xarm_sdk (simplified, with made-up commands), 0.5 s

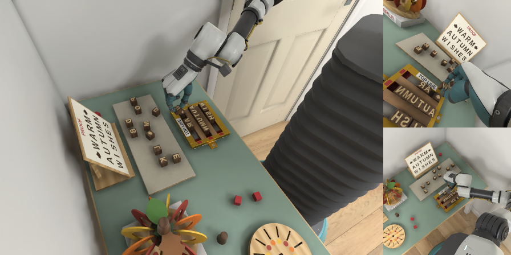R 339 -438 72, 0 0 -100, 97 -22 0, 6, tips 15 32 124, 15 62 125, 6 44 64, -10 41 57, -22 41 52. Base. Camera 707 -90 597, -50 -38 -78, -68 73 8
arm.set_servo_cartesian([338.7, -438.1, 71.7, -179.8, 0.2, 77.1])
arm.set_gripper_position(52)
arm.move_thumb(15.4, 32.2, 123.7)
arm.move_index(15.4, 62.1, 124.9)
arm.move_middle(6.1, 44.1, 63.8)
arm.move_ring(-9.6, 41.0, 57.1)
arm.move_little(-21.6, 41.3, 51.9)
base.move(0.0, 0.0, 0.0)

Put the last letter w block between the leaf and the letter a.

arm.set_servo_cartesian([320.1, -422.3, 59.5, -179.9, 0.0, 70.4])
arm.set_gripper_position(0)
arm.move_thumb(16.4, 43.4, 120.4)
arm.move_index(17.5, 52.1, 121.6)
arm.move_middle(6.1, 45.1, 62.7)
arm.move_ring(-10.2, 43.7, 55.4)
arm.move_little(-21.5, 42.0, 50.4)
base.move(0.1, 0.1, 0.0)
